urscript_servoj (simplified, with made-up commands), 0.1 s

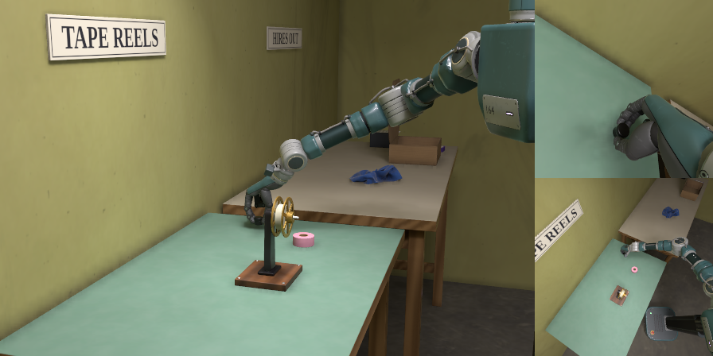R joints 19 67 -39 62 49 -34 47, 486 -622 30, 0 0 -100, 76 -65 0, 17, tips 15 31 124, 24 64 125, 6 63 125, -10 40 64, -21 40 58. Torso joints 860. Base. Camera 762 1197 541, -16 -97 -21, -99 16 0
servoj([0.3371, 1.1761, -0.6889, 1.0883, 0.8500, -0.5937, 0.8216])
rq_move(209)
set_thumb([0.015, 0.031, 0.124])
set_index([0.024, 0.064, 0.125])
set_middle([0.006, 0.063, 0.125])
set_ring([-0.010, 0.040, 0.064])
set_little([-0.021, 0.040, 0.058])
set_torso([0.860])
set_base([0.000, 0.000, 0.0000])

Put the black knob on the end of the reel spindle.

servoj([0.2557, 1.2720, -0.6664, 1.2774, 0.7249, -0.6247, 0.9805])
rq_move(249)
set_thumb([0.016, 0.040, 0.122])
set_index([0.023, 0.058, 0.123])
set_middle([0.006, 0.058, 0.123])
set_ring([-0.010, 0.040, 0.061])
set_little([-0.021, 0.040, 0.056])
set_base([0.000, 0.000, -0.0001])
